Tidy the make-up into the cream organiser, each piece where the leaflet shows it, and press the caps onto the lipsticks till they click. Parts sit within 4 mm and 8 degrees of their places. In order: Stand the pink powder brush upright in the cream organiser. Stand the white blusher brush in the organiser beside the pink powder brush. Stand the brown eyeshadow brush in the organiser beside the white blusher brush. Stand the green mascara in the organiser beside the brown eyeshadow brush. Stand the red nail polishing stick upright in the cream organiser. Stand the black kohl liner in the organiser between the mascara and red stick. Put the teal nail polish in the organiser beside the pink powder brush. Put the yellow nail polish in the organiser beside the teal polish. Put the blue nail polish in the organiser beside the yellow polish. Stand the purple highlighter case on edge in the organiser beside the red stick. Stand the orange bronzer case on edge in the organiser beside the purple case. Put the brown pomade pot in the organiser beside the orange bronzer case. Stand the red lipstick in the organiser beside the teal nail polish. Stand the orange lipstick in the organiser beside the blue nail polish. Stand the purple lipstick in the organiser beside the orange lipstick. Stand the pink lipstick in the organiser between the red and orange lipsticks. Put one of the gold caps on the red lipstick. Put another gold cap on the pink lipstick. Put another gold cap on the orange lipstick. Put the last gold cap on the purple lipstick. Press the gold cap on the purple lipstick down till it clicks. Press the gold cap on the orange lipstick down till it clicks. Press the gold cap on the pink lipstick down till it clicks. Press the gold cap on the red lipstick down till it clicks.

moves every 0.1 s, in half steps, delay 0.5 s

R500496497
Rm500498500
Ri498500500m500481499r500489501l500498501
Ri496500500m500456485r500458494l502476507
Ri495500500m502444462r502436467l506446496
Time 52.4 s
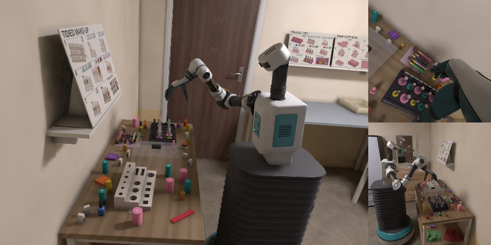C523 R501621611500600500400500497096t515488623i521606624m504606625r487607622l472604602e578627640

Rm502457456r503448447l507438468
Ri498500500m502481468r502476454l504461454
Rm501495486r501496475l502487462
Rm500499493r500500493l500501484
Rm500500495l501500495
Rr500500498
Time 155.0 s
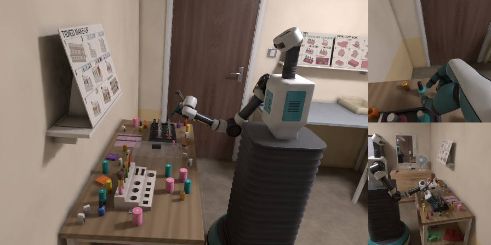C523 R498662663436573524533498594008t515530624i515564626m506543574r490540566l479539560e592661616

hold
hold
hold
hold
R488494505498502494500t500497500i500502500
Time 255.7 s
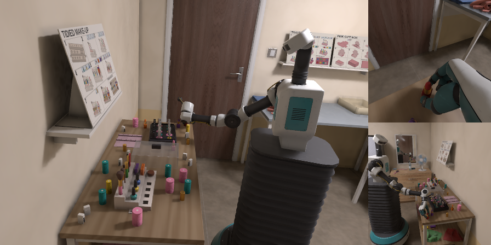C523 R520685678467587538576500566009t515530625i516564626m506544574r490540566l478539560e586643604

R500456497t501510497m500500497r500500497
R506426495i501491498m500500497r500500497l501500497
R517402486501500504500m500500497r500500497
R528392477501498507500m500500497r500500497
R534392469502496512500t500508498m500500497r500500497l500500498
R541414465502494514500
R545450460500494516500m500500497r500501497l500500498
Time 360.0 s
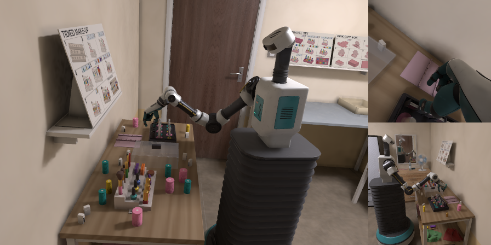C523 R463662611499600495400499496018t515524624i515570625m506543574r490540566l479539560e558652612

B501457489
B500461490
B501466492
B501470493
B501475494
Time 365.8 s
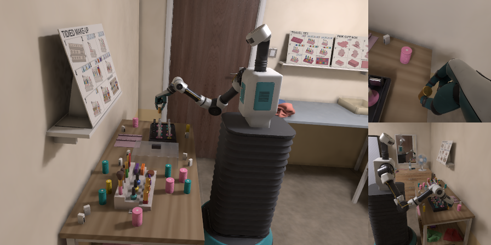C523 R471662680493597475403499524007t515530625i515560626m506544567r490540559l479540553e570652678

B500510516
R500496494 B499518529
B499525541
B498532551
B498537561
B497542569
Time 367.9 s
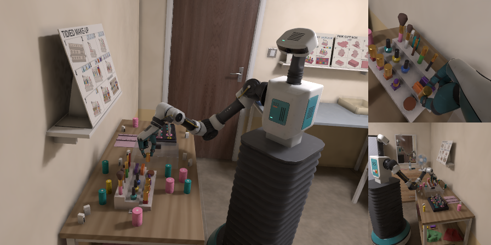C523 R471661511511597477411499455008t515530625i515560626m506545565r490542557l478541552e546652577

hold
hold
hold
hold
hold
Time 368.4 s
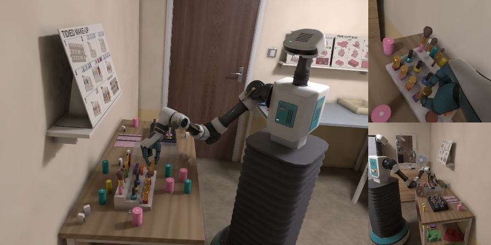C523 R476661498512597477413499450008t515530625i515560626m506545565r490542557l478541552e548651565

hold
R496502493500500503500
R490508485498500504500
R489516483498500504500
R492520491
R499516498
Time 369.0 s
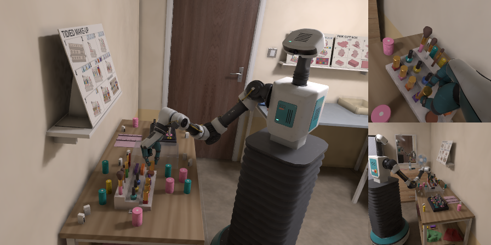C523 R476661498512597477413499450008t515530625i515560626m506545565r490542557l478541552e548652565

hold
hold
hold
hold
R503496497
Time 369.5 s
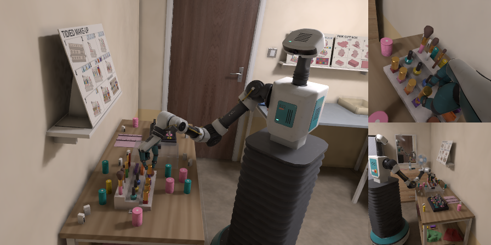C523 R474665495511597476413497450008t515530625i515560626m506545565r490542557l478541552e549653561

R502498496499500498500
R500502497
R500506497
R502508499
R503510500
R504510502
R503508500
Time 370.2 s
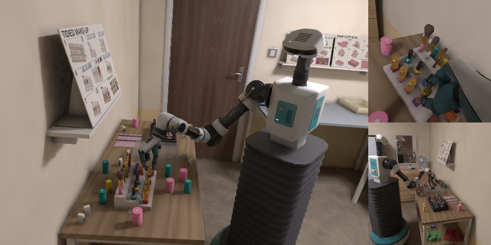C523 R474666495511596476413497450008t515530625i515560626m506545565r490542557l478541552e549653561

R503508500
R503508500
R503510500
R503508500
R503508500
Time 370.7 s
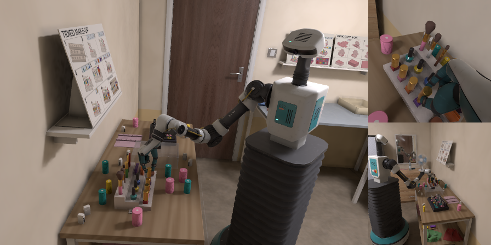C523 R474669495511596476413498450008t515530625i515560626m506545565r490542557l478541552e551654561

R503508500
R502510499
R502510499
R503508500
R503504500
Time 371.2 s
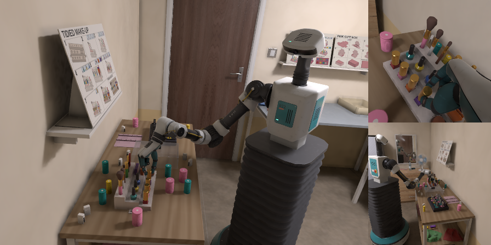C523 R473672495511596476413497450008t515530625i515560626m506545565r490542557l478541552e551654562

hold
hold
Rt500505499i501495499
Rt500501500i500499500
Rt500498500i500502500
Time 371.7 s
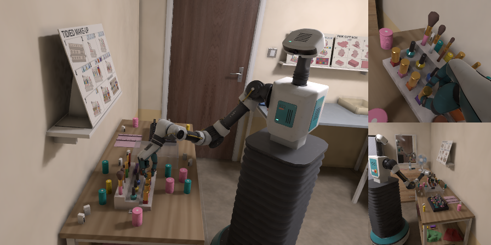C523 R473675495511596476413497450008t515530625i515560626m506545565r490542557l478541552e552655562

Rt500496500i499503500
Rt500492500i499510499m500500501r500499501l500499501
Rm500500502r500500503l501498503
R504496499500500500500t500499500i500505499m500497505r500500504l501498503
Rm500498505r500499503l501499505
R501496507m500500503r500500502
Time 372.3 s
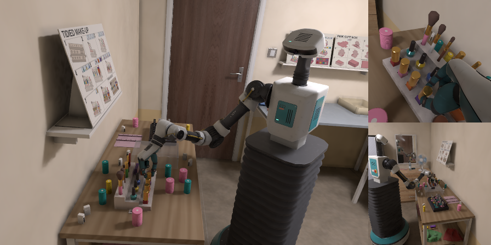C523 R473675495511596476413497450009t515529625i515562627m506545565r490542557l478541552e552655561

R489494525i500499500m500500502r500500502l500500503
R486486536501498502500m500500502r500500502l500500502
R491468526508490506500m500500502r500500502l500500502
R500454506515482508500i500499500m500500502r500500502
R508458485519476513500m500500502r500500502
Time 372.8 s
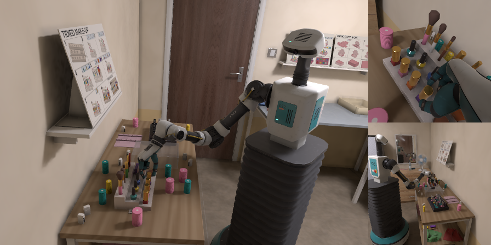C523 R474675495511596476413498450017t515524625i515570625m506542570r490541561l479539556e552655562

R513474476519474513500m500501502r500499501
R515488474520476512500r500499501
R513494478519478510500m500501501
R511496483515482508500
R508496488509486508500
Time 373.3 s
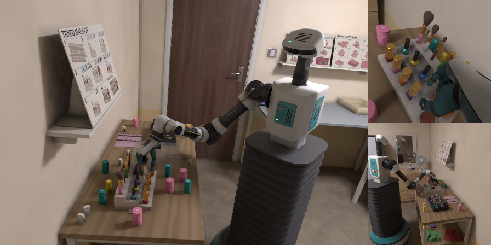C523 R471671500509598481417497445016t515525625i515570625m506543572r490541564l479539559e549652565

hold
R504496499
R503496500500500500500
hold
Rt500505500i500496500
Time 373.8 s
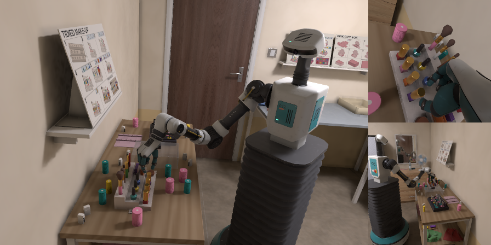C523 R473668495502600498429500429017t515525625i515569625m507543574r490541566l479539560e549652554

Rt500506500i500495500
Rt500506500i500495500
Rt500505500i501494500
Rt500505500i501495500
Rt500505500i501494500
Rt499505500i500494500
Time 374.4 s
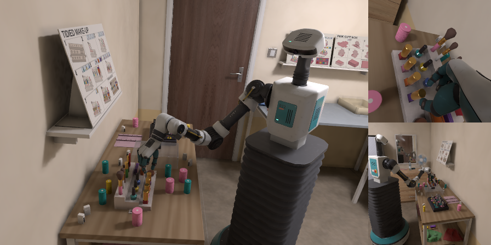C523 R473668495500600500432500427012t515528625i515567626m507543574r490540566l479539560e550653553

Rt499506500i500495500
Rt499506500i500494500
Rt500506500i501494500
Rt501505499i501495499
R503500500t501511496i502489496m500500498r500500498l500500498
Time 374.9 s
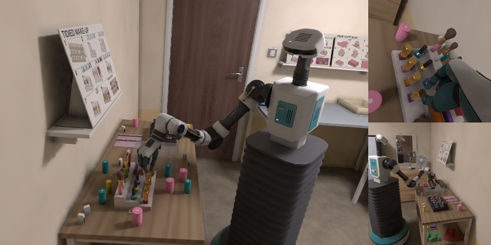C523 R473668495500600500432500427001t515535625i516558626m506543574r490540566l479539560e550653553

R504504499t501512496i502489496m500500497r500500497l501500497
R504508499t500503499i500499500m500500497
R504510499t501503499i500502500l500501499
R503510500t501503499m500500501r500500501l500500501
R503508500t501505498i501498499
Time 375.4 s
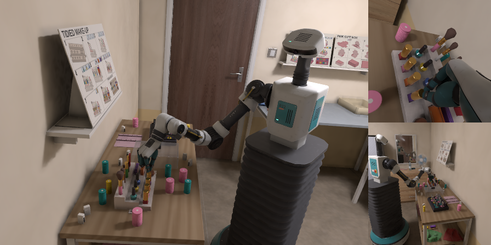C523 R473668495500600500432500427000t515540625i517551625m506544574r490540565l479539559e550653553

R503512500503500500500t501504499i499500500
R503516500t500503499i499501500m500500502r500500502l500500501
R503520500t500504499
R503526503t501511497i501493498m499500500r499500500
R503528503t501504499i500501500m500500499l500500499
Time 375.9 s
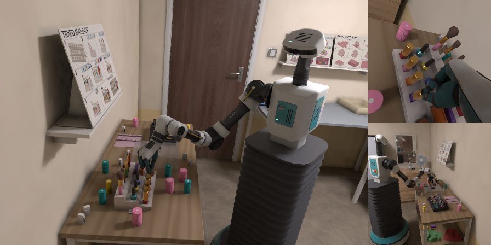C523 R474670494500600499432499427000t515539625i517550625m506543572r490540564l479539558e551653553

R500498500502500499500t503524492i503483492m500500497r500500497l501500497
R501500502m500500497r500500497
Rm500500497r500500497
Rm500500497r500500497l501501498
Rm500500497l500500498
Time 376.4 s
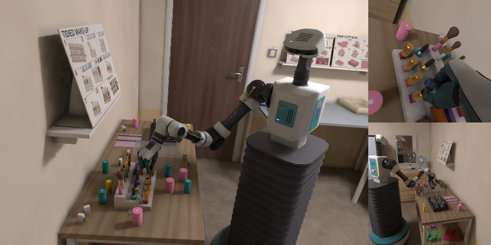C523 R473670494498600499432498427000t514538625i517550625m506544573r490540565l479539559e551653552

Rm500500497r500501497l500500498
R504500502502500499500m500500497l500500498
R504492499m500500497r500501497l500501498
R503484487m500500497l500501498
R502482459t503517494i502486494m500501498r500501498
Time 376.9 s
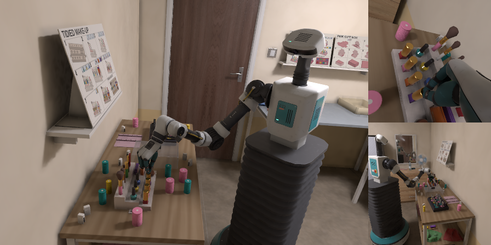C523 R473670494499600500432499427000t514542625i518550625m506544568r490540560l479540555e551653552

R502488441500498500500t503515494i501486494r500501499l500501499
R503498448r500501500
R501504470500500500500t504512495i497487495
R502504490t508514495i503485494
Ri502486494r499501500
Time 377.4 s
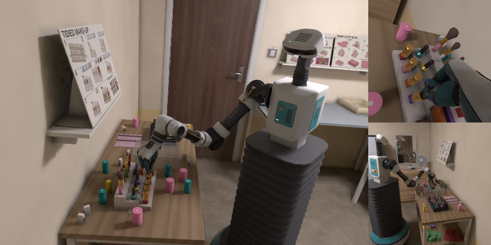C523 R473669493500600501431500427000t513543625i518551625m506544564r490541557l478541552e550653551

Rt507498501i499502501m500500501l500500501
Rt506497501i499505501m500499505r500499503l501499503
Rm500499507r500498506l501498505
Rt505497501m500499507r500498506l501498505
Rm500500505r500499505l500499504
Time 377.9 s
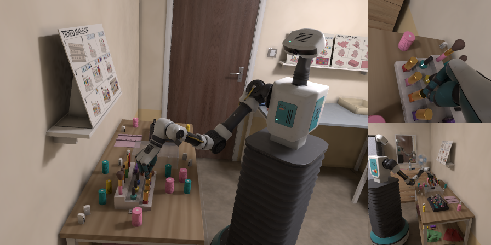C523 R473669484500600501432501427000t508545623i518547624m506545563r490542557l478541551e551651541

R503498500t505498501i500506502m500500504r500500503l500500503
R503500500498500501500r500500502
R503504500
R503506500i500506502r500500501
R503510500t504497501
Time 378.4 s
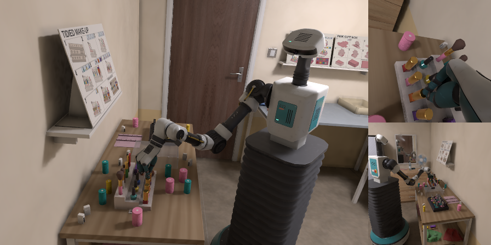C523 R474669484500600501432500427000t508544623i518546624m506543571r490540563l479539557e551651541

R503514500t505497501
R503518500t505502500i500499500
R503522500t506510497i501492497m500500497r500500497l500500498
R503526500t506511497i501491496l501500497
R502498499500500500500t506503500i499499500m500500497r500500497
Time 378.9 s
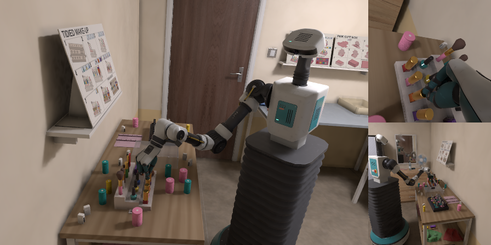C523 R473670484499600500432499427000t508544623i519548625m506543574r490541565l478539559e552652541

Rt506498502i498506502
R499498496500500500500i497506502m500500501r500500501l500500501
Rt506497502m500500502r500500502l500500502
Ri498504501m500500503r500500503l500500503
hold
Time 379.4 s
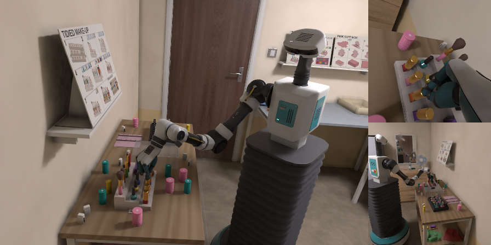C523 R474670484499600500432499427000t509547622i520544623m506543571r490540563l479539556e552652541

R503498500
R505492496500500497500m500500501
R504484489
R503480466
R502484446
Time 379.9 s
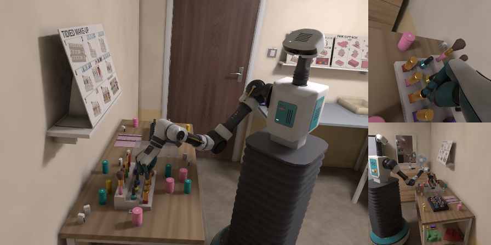C523 R473670484499600500432499427000t508546623i518547624m506543573r490540565l479539559e552652541

R503496448
R503504466501500502500
R503506485t507498501i500505501
hold
Rt506497501i500505502
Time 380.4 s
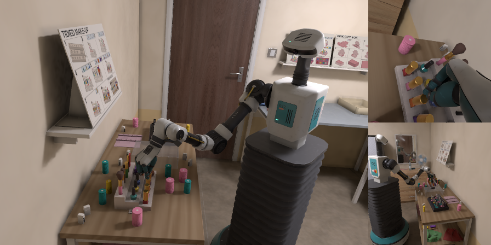C523 R474668478500600500432500427000t508545623i517547624m506543574r490540566l479539559e552650535

Ri500506502
hold
Rt506499500i501503501
R503498500t505501500i501500500m500500498r500500498l500500498
R501500502m500500497r500500497
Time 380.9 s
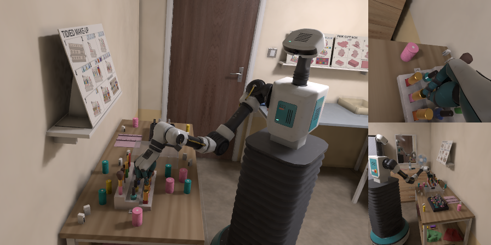C523 R474669473500600500432500427000t508545623i518546624m506543574r490540566l479539559e553648531

R501502502m500500497l500500497
R501504502t504500500m500500497r500500497
R504508502i501502501m500500497r500501498l500501498
R504512502t505502499i501500500
R504516502t506509497i501494497m500500498r500501499
R504520502t506513495i501488494m500500497r500501498l501501498
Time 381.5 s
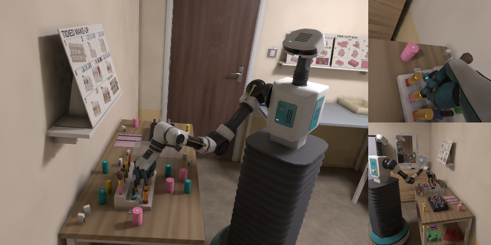C523 R473670473500600500432500427000t509546622i519547624m506543572r490540563l479539557e553649531

R506524500r500500497
R506526500t506511496i501491496m500500497r500501497l500501498
R504530502t508511497m500500497r500501497l500500498
R500498500500500500500l500500498
Rt509512497i502492496m500501498
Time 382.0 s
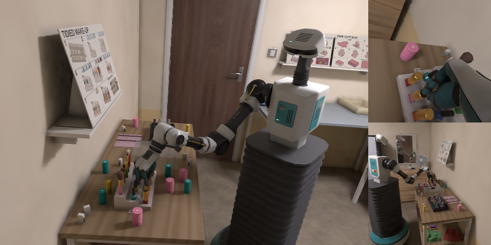C523 R473670473499600499432499427000t510546622i521545624m506543568r490541561l478540555e553649531

Rt508494503i499509503m500500501r500500501l500500501
Rm500499505r500499505l501499504
Rt509512496i502491496m500499504r500499504
Rm500500501r499500500l501500500
R504498499m500500497
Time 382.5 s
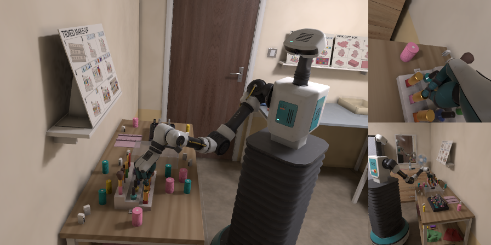C523 R473670473499600499432498427000t507549621i518542622m506544564r490543557l478541552e553649531

R503488495t508495503i499507503m500500499r500500499l500500499
R503482482m500499503r500499503l500499503
R502482456m500500505r500499505l500499504
R503490445t509513495i502490495m500500503r500499503l500499502
R505500454t509514495i502488495m500501498r500501498l500501498
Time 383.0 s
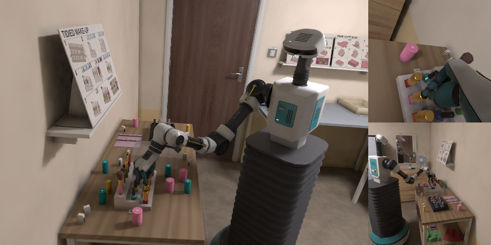C523 R473670473499600499432498427000t507549622i518543623m506544567r490542560l479541554e553649531

R504506476m500500497r500500497l501501498
Rt509511496i502490496m500500497l501501498
Rt508495502i499507502r500500499
Rt507495502m500499502r500500502l500499502
Ri500507503m500499504r500500504l500499503
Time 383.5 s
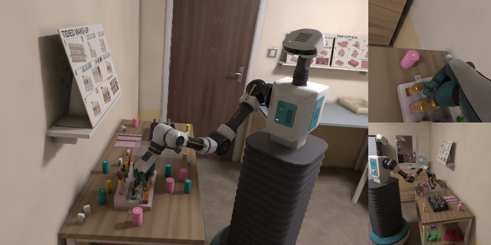C523 R473668466499600499432498427000t508547623i518545623m506544570r490541563l478540557e553645525

Rt507501500i501502501r500500503
R503496500502500499500t506501500m500500501r500500501l501500500
R504498502t505496501i500506502
R504500502502500499500m500500501r500499501l500500501
R504506502502500499500i500507502m500500502r500499502
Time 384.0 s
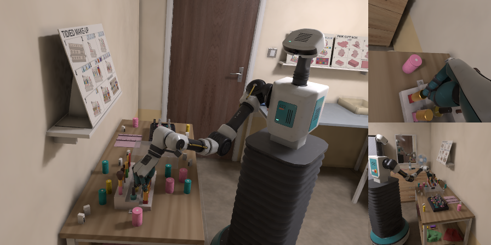C523 R473670463499600499432498427000t507546623i518545623m506544568r490541561l479540555e554644522

R504508502i500505502m500500503l500500502
R504512502t505499501i500503501
R504516502t505502500i500501500
R504522502t506506499i500497499m500500498r500501499l500500499
R504526502t507514495i502489495m500500497r500500497l500500497
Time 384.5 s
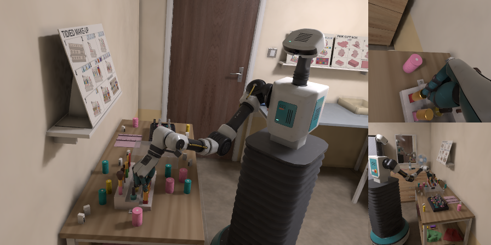C523 R473670463500600500432500427000t508546622i519546624m506543571r490540564l479540557e553644522

R504530502m500500497
R500498500500500500500t507496502i499507502m500500497r500500497
R503498500502500499500
Rt508498503i499505502m500500501r500501502l500500502
Rt509514496i502489495m500500498r500501499l500501499
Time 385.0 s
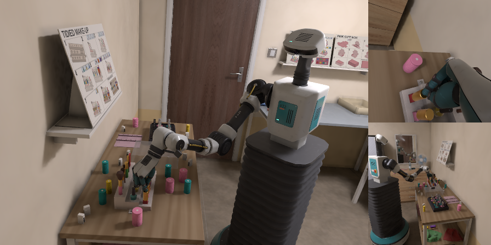C523 R473670463499600499432499427000t508547622i519544623m506543573r490540565l479540558e553644522

Rm500500497r500501497l501501498
R506500500t509510496i502491496r500500497
R504498502m500500497r500500497l500501498
R504488502500500497500t507503500i499499500m500500497r500501497l500500498
R506478500t504493503i496509503m500500497l500500498
